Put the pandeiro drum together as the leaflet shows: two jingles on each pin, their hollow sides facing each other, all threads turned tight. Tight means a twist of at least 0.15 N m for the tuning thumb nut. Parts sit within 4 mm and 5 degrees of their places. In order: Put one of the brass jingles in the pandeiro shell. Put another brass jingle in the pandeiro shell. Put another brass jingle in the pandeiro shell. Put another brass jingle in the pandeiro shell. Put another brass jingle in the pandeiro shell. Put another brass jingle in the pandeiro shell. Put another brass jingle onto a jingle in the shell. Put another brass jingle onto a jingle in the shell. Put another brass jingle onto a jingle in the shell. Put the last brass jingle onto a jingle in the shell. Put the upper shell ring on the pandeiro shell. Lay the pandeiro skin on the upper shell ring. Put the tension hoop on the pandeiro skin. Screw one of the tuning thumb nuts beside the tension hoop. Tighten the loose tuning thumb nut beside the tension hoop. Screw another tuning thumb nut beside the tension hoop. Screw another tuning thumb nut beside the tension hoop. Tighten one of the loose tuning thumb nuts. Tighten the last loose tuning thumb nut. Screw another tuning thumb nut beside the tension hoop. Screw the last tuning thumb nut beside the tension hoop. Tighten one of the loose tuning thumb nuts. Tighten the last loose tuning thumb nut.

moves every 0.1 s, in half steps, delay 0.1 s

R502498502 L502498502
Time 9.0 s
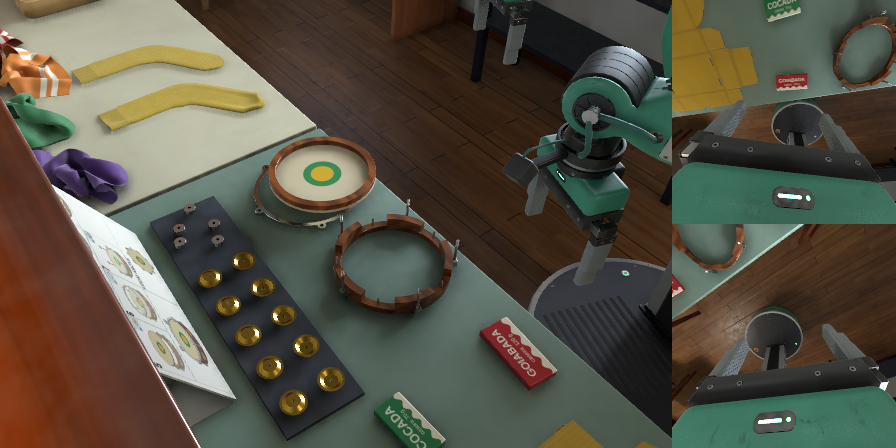C545 R563645502500600501473499596110e571604593 L564647384501600500472501596110e643604338

B502498501
B507493505
B513485510
B520478515
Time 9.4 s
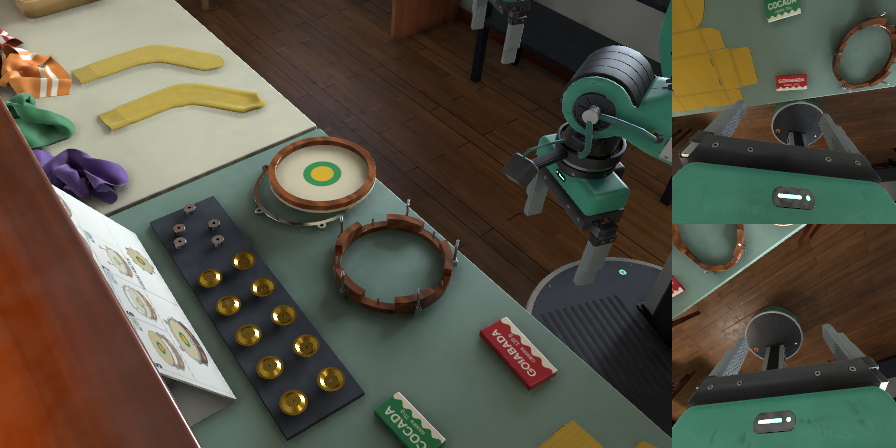C545 R560645502500600501472499596110e566604594 L562647384500600500471500596110e642604339

B526471519
B532465523
R500500502 L500498502 B537460527
B541456530
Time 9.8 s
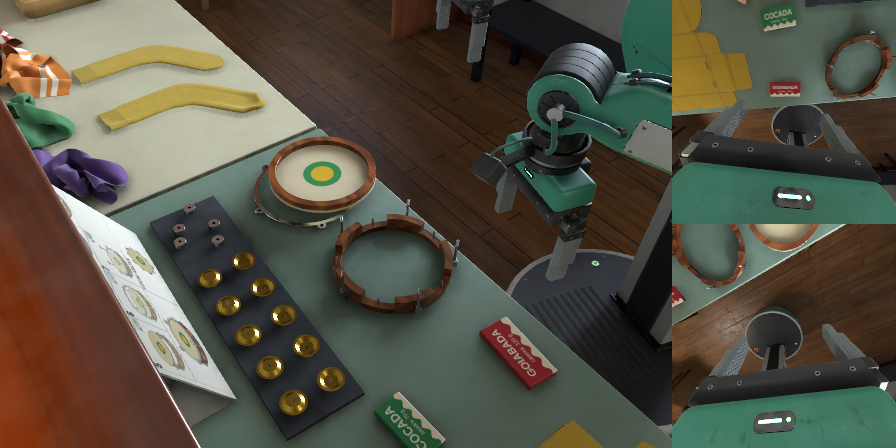C545 R545645504500600501466499594110e549604595 L554647386501600500465500594110e637604345

B543454532
B546451534
B547450534
B548449534
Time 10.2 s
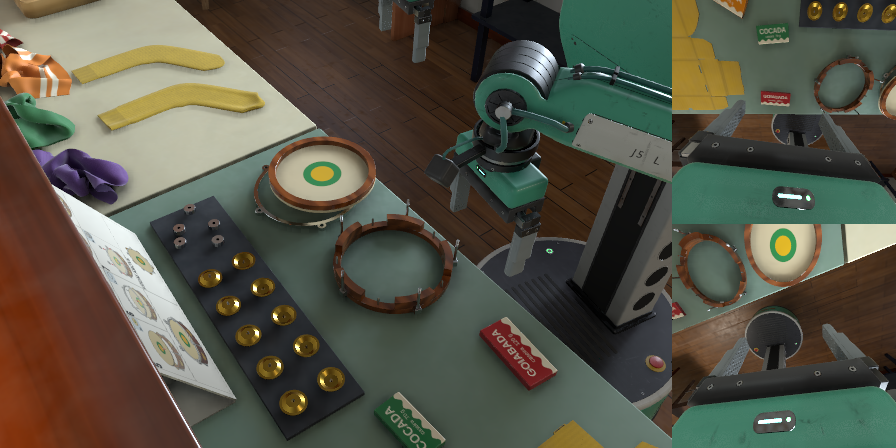C545 R520645503500600501457499590110e517604595 L540647387501600500456500590110e628604354

B547450534
B543453532
B540456530
B537461527
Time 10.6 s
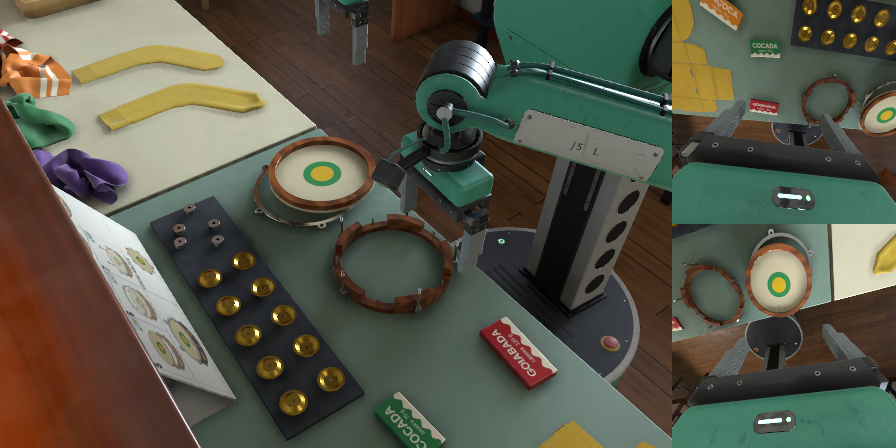C545 R492645501500600501448500585110e474604590 L525647387501600500447501585110e614604365

B532466523
B526472518
B520478515
B513485510
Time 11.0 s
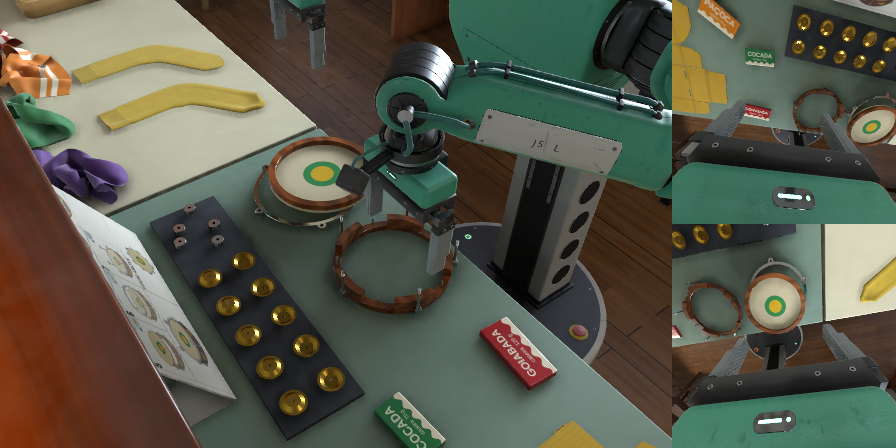C545 R477646498500600501443500582110e454604586 L516647386501600500442501581110e607604369

B506492505
hold
hold
hold
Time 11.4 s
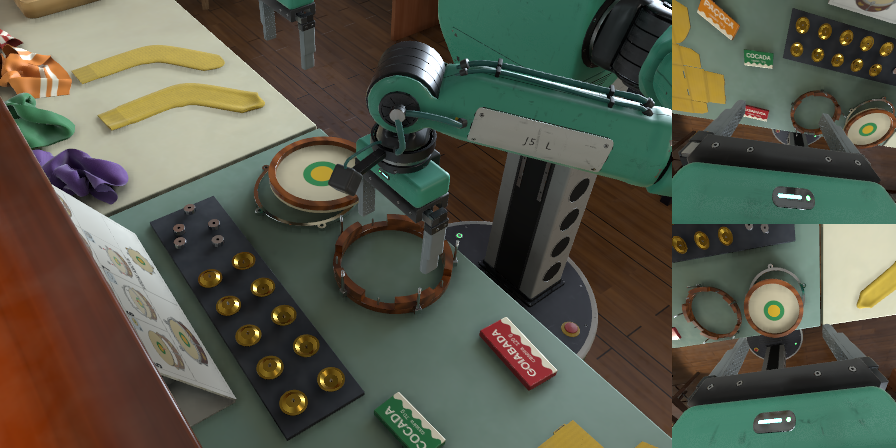C545 R475645498500600501442500581110e451603586 L515646387501600500441501581110e606604370

hold
hold
hold
hold
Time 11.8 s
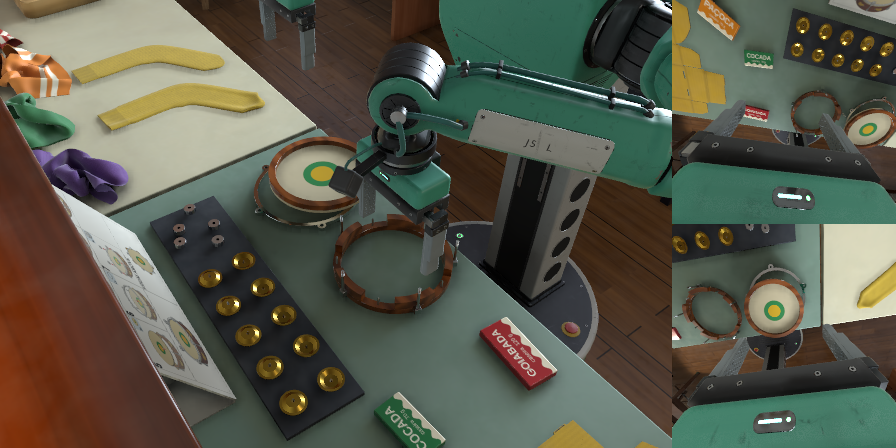C545 R475645497500600501442499581110e451604586 L515647386501600500441501581110e606604370

R500516482500500500460 L498514500500500500460
R495538460500500500460 L492532499500500500460
R491562437500500500460 L483554494500500500460
R489574423500500500472 L479568492500500500476
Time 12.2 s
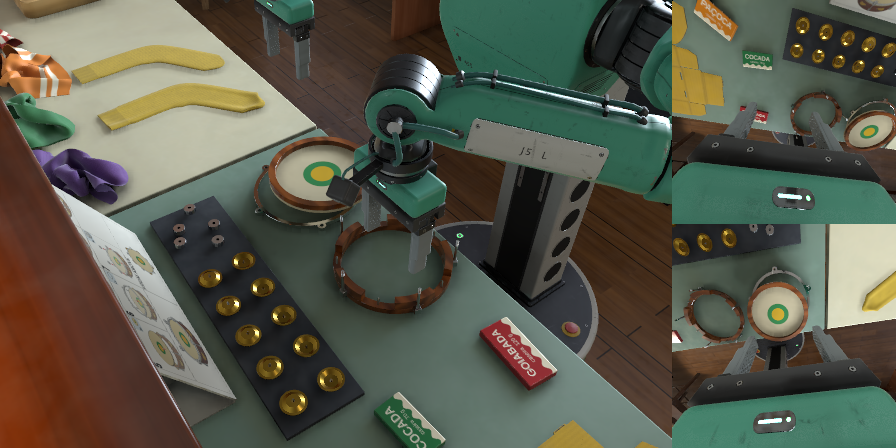C545 R474651492500600501442499581071e450605582 L514651386501600500441501581070e605606370

R490582417 L475578495
R490582415e495532418 L475580495e474530499
R490582417 L475580495500502502500e472528501
R488580417 L477580495
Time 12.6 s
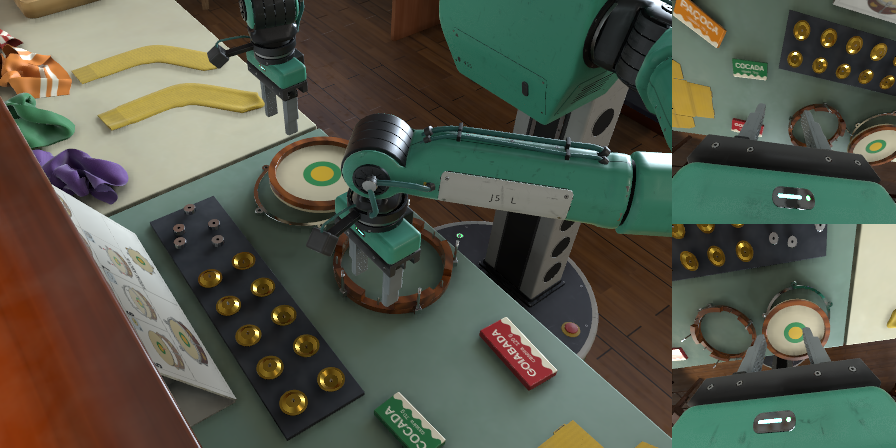C545 R471671471500600502442499581054e448614560 L508671384501600500442500581054e599614369

R488582415 L475582495
R488580415496502500500 L475582495
R490582415 L475582495
R488582415 L473580495e463532508
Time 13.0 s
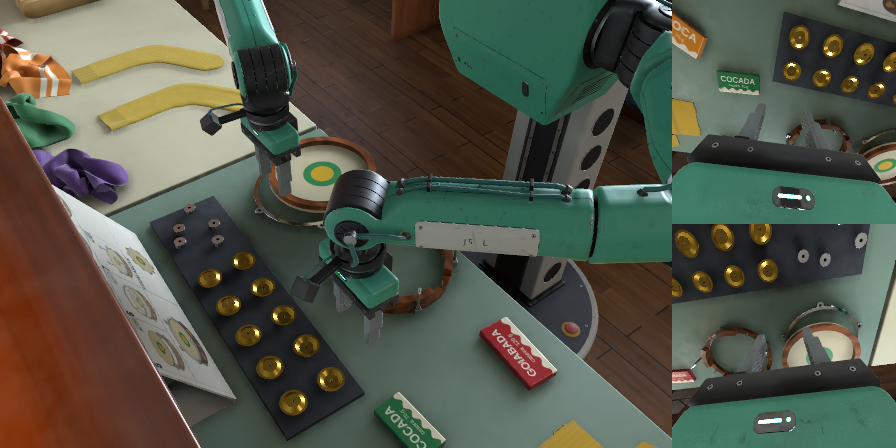C545 R468689453501600501443500582054e450624543 L502689382501600500442500581054e593622370

R488582415 L475578495
R488578415e534544412 L475574495
R489568419 L477564497
R489554425 L482552498
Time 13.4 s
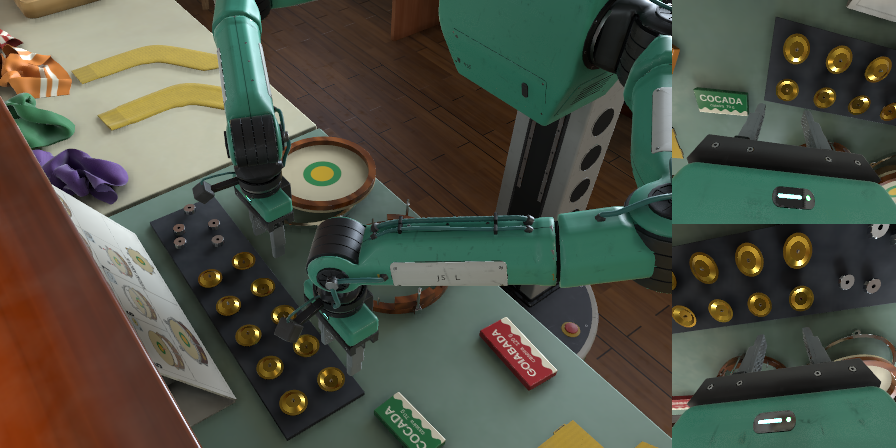C545 R465706434500600501442500582054e456633525 L496706381501600500442500581054e587629372

R493534442 L486534498
R496516462 L486518498
R496504482
R498500496
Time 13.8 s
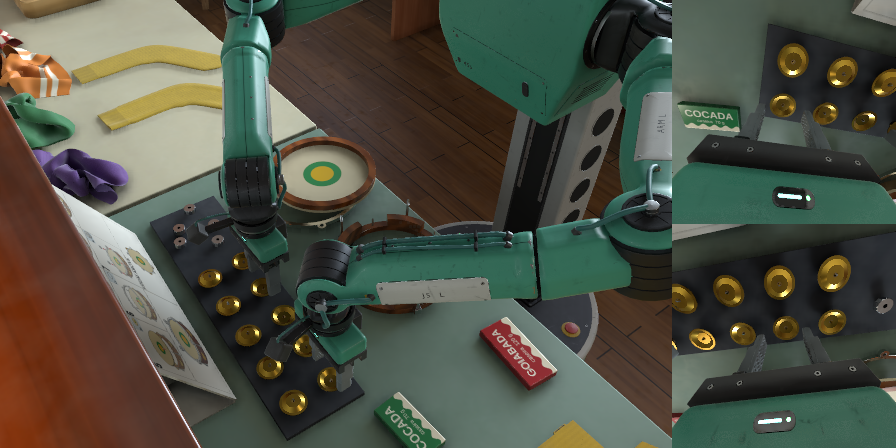C545 R464711425500600500442500582054e461637516 L494711380501600500442500581054e584632373

hold
L500498502
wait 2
R500496504 L500496504
hold
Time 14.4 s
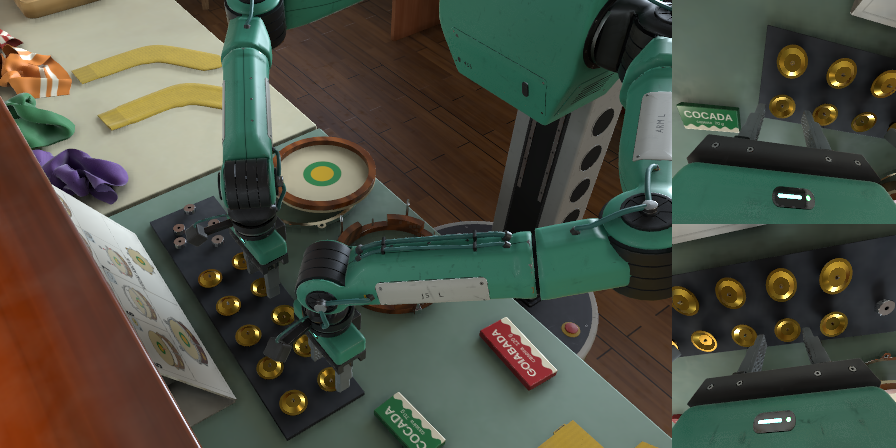C545 R464711425500600500442500582054e461637516 L494711380500600500442500581054e584632373

R500496504 L500496504
hold
hold
R499506506 L502504500500502502500
R495516509 L504514496
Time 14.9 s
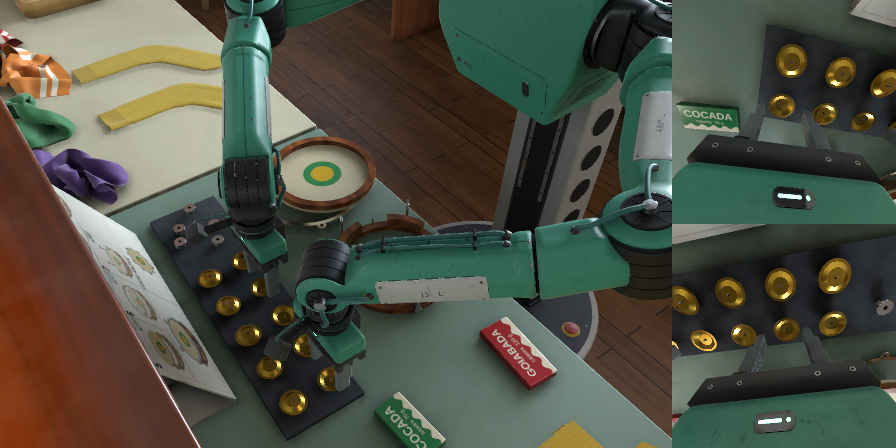C545 R464711425500600500442500582054e461637516 L494711380500600500442500581054e583632373

R495522509 L504520498
R498522504 L502520500
R500518504 L500516502
R500512502500500500482 L500512502498500500483
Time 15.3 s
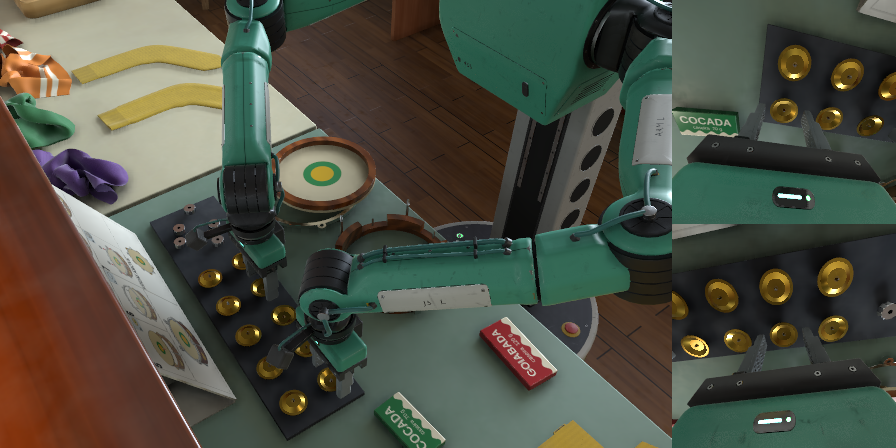C545 R463716426500600500442500582054e461640517 L494716379500600500443500582054e584635373

R500506502
hold
hold
R500498504 L500496502
R500486504500500500492 L500486502500500500492
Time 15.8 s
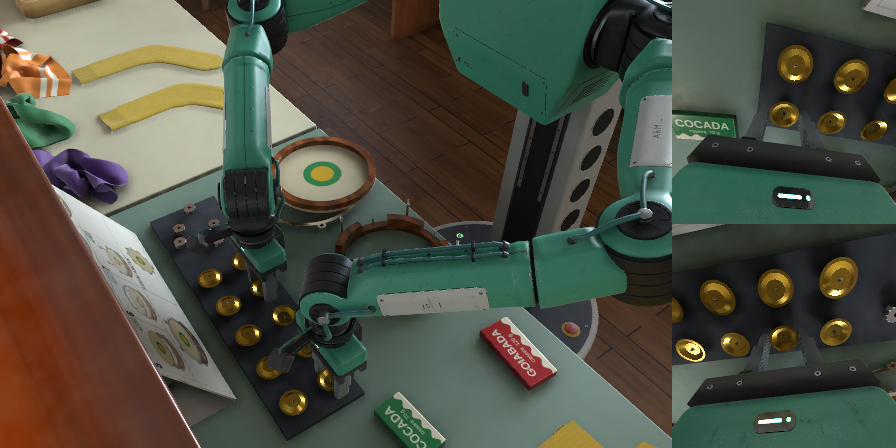C545 R463717426500600500442500582042e461640517 L494717379500600500443500582043e584635373

R502472504 L500472504
R509454509498502500500 L503460508500502500500
R520440520498504500500 L508452513500510500500
R545436541500508500500 L516444532500528500500e511472495
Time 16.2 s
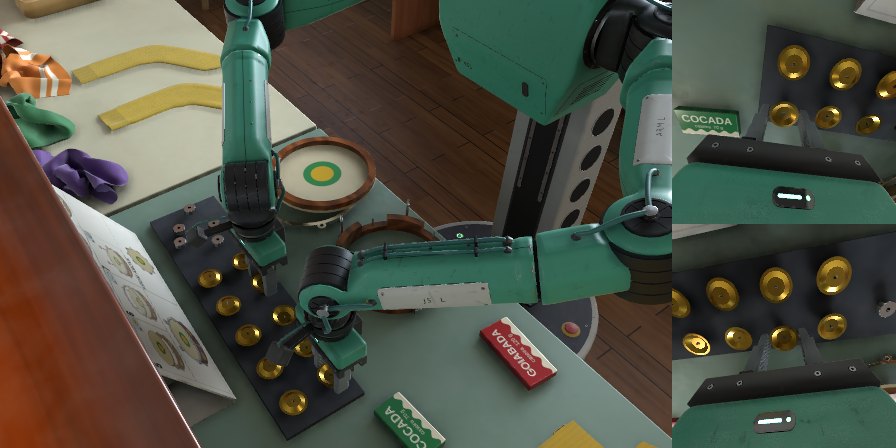C545 R464710427500600499443500582042e459635520 L494711380499600500444500583042e585632372

R573442560502514500500 L526438553500548500500e515466492
R591462574502516500500 L537454574500556500500
R598480579500516498500 L542474588500556500500
R600496583502516498500 L545490593500556498500
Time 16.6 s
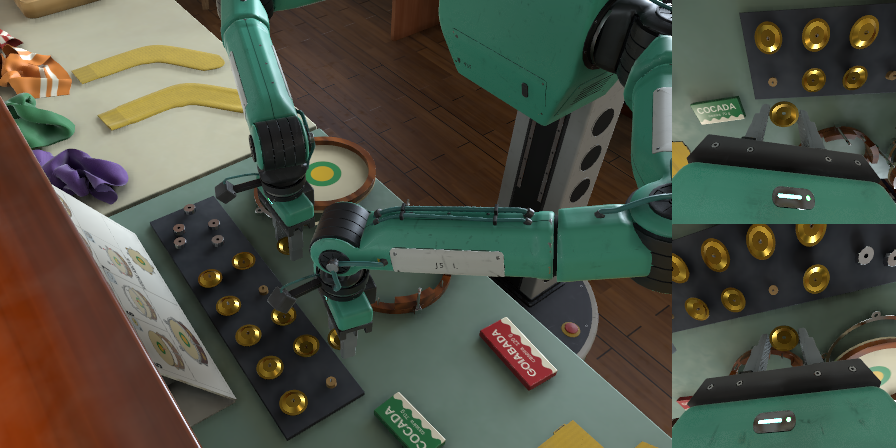C545 R477701437499600499450500587042e455630527 L499701390499600500470500595042e589627371

R598498581502516498500 L543494592500558498500e502492500
R598498581502516498500 L542504588500560500500
R596502580502514500500 L540516582502558500500
R582528567502512500500e500512500 L531538561502538500500
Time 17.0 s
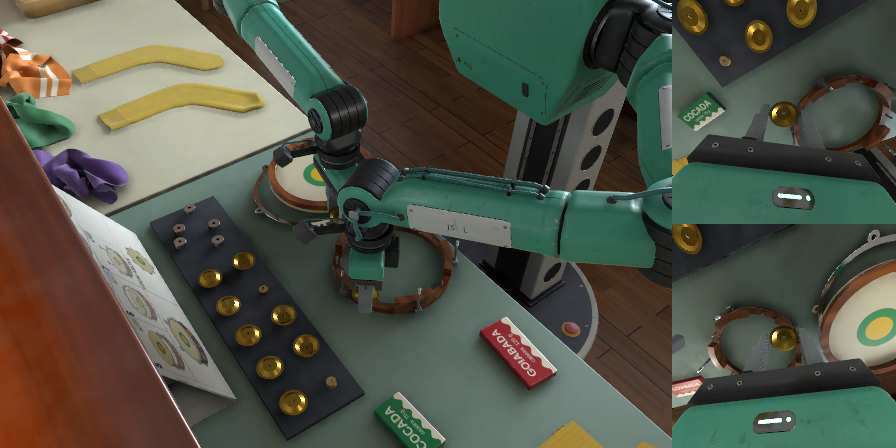C545 R498700454500600499461500592042e453629533 L508700409499600500513501599042e591626370

R558554548500510498500 L516550532
R531556527 L506546513e490518503
R511540509 L501530506500500500500e492512503
R504522504 L502514504e494510503
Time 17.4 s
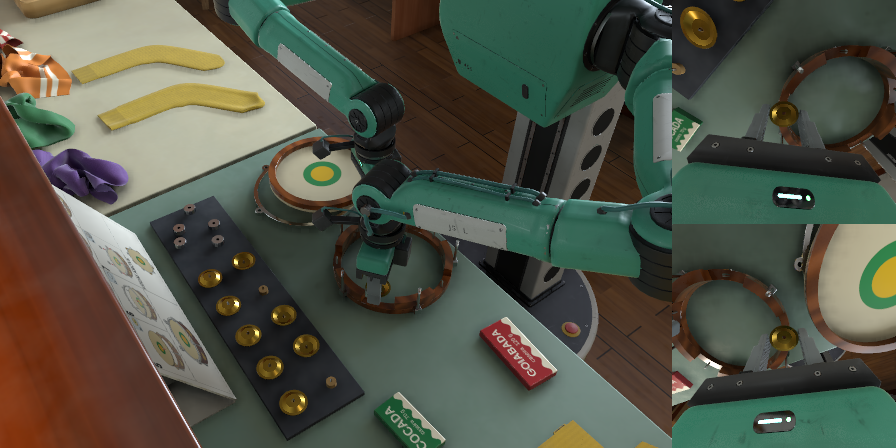C545 R511709464500600500467500595042e453633533 L513710417500600501530499596042e590630371

Le498504500
R500498502
hold
L500498502
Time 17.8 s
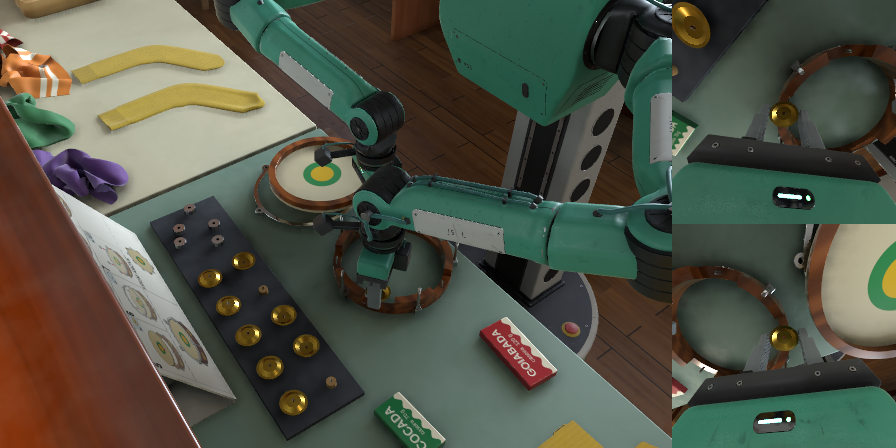C545 R512712464500600499467501595042e453635533 L513712417499600501530500595042e590631371

R500504502 L500502500
R498508504 L502506496
R498510504 L502508496
R498510502 L502510500
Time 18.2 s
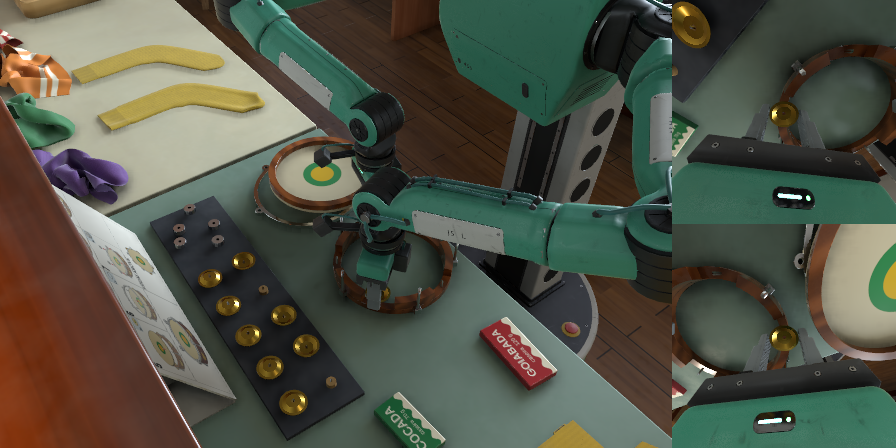C545 R512713465500600500467501595042e453636533 L513712417499600501530500595042e590631371

R500510502 L500510502
R502510502 L500510502
R502510502 L500508502
R500508502 L502508502
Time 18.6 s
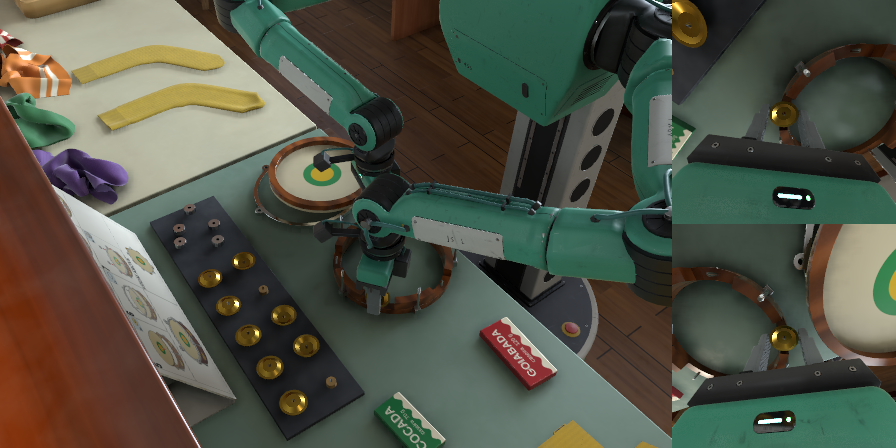C545 R511715465500600500467500594042e453637533 L513715416499600501530500596042e590633371

R500510502 L502510502
R500510502 L500510502
R500506502 L500506502
hold
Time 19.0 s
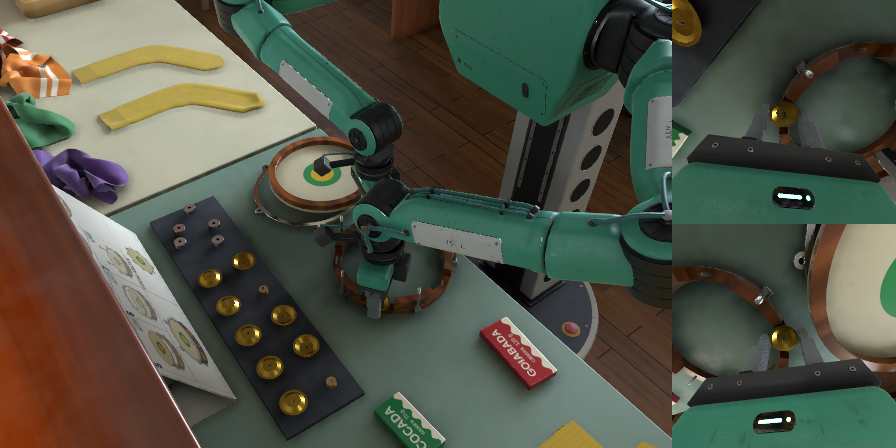C545 R511718465500600500467501594042e453639533 L513718416499600500530500596042e589634371

hold
R502498502500500500510 L500498504500500500510
hold
hold
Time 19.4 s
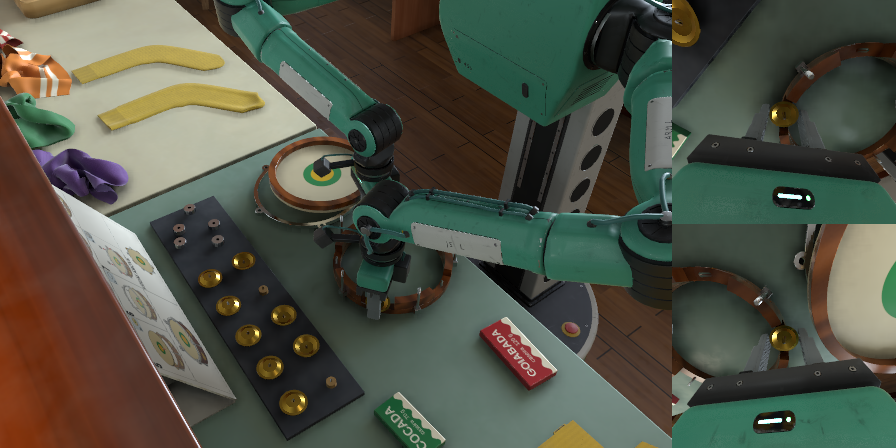C545 R511718465500600500467501594052e453639533 L513718417499600501530500595052e589634371

R500476502500500502500 L502484500
R500446502502498502500 L502466500498500498500
R483422494500492502500 L500442500498486498500
R456410485500486500500 L494424497500464500500
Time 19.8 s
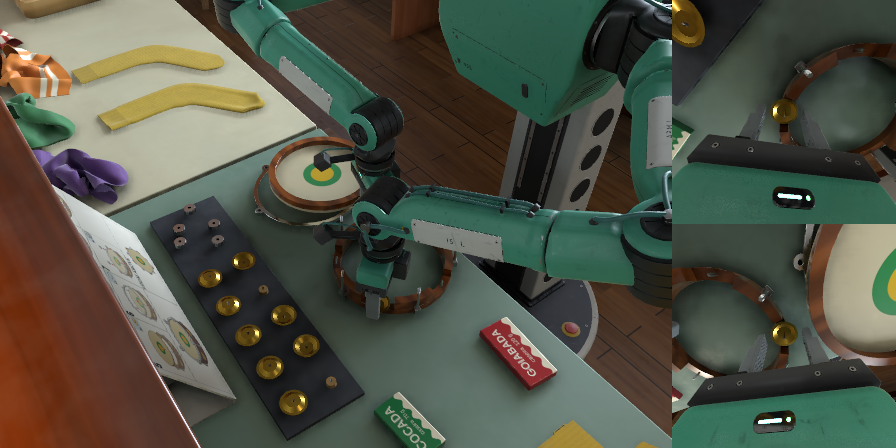C545 R511713465500600500467500594052e453636533 L513715416500600500530500596052e589633371

R424434470500484500500 L474430481500448500500e492468501
R396472458500484500500 L450448464500440498500e477476507
R384500451500486500500 L432476451500442498500e461494513
R379506449500486500500 L427496444500446500500e457504515
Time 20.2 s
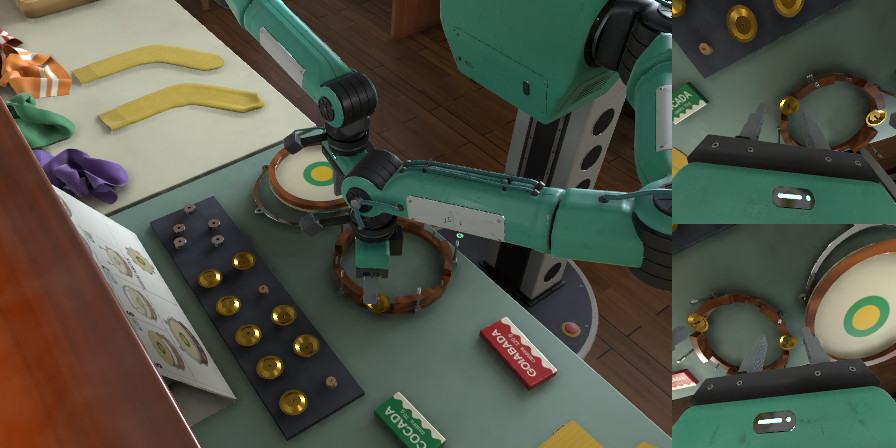C545 R496700459499600500457500590052e451627537 L507701412500600500496500600052e588627371

R379508449500486500500 L427510444500450500500e452508518
R382510451498486500500 L432518447500452500500
R394526456498488502500 L445530460498458500500
R409546462498488502500 L460542470498464502500
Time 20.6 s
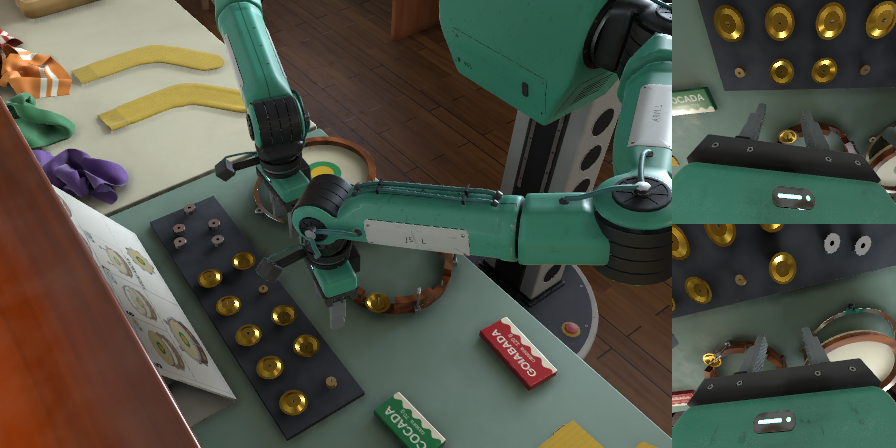C545 R470702448501600501447500585052e451629537 L491703400501600501458500591052e579628375

R432546472498492502500 L473538479498476502500
R454530481 L482522486
R475512491 L489508493
R492504497
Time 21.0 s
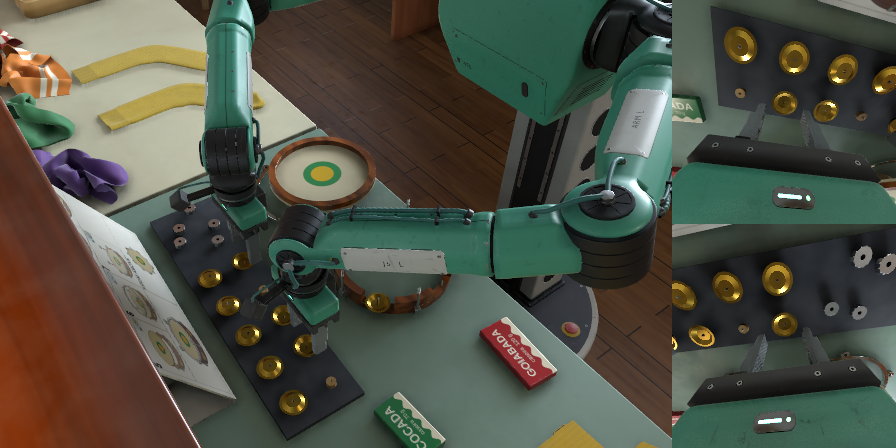C545 R454710441500600500443500582052e453635532 L484710395501600500442500582052e573633378

hold
hold
R500508504 L502508502
R501518506 L502516502
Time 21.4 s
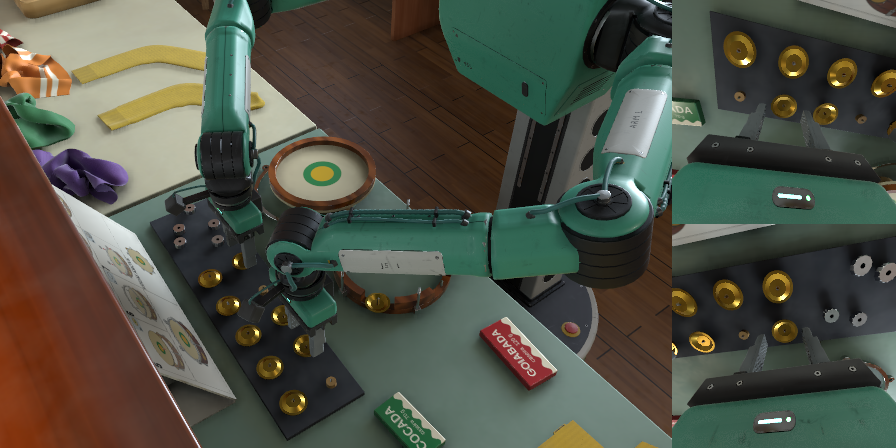C545 R453711441500600500443500582052e453636532 L484711394500600500442500582052e573634378

R502522504 L500522502
R502520502 L500520500
R502518502 L500516500500500502500
R502514502500498500484 L502512502500500502484
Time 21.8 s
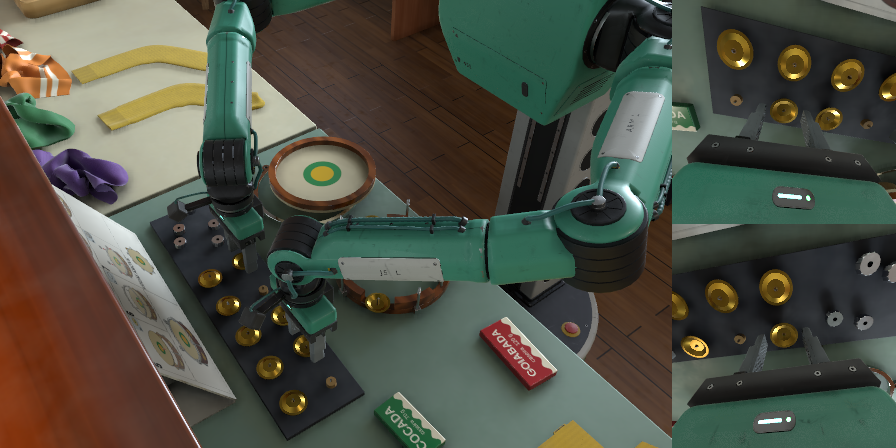C545 R453715441499600500443500582052e454637532 L484715394500600500442500582052e572636378

R502506502 L502506504
R500500502500500500500
L500500502
R500498502500500500492
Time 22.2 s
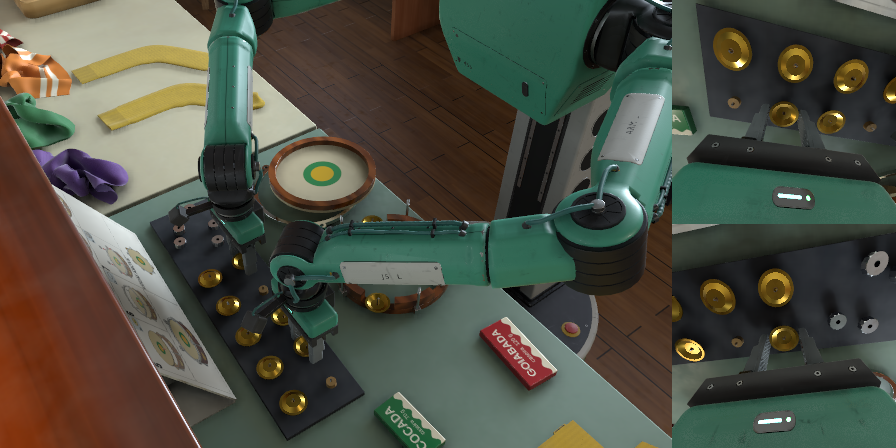C545 R453717441500600500442500582042e454639531 L484717394500600500442500582042e573637378

R500488502 L500488502500500500492
R502474502 L502474502e496486500
R506460501500498500500 L513452507500498500500e504474496
R512452503500492500500 L528440517500494500500e521468488
R533442504500470500500 L558436534500488500500e540468479
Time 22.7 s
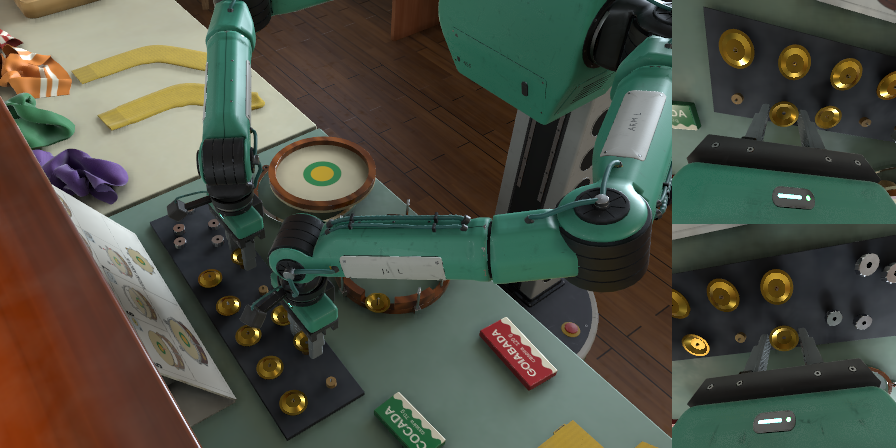C545 R454712441500600500441500581042e453635532 L485710395500600500441500581042e576631376

R557438504500448500500 L586444548502484498500e561472473
R581450501500438500500 L605460558502480498500e571478472
R595476503500440500500 L614486563500480498500e570494476
R599490503500440500500e505496489 L614496565500482498500e568496480
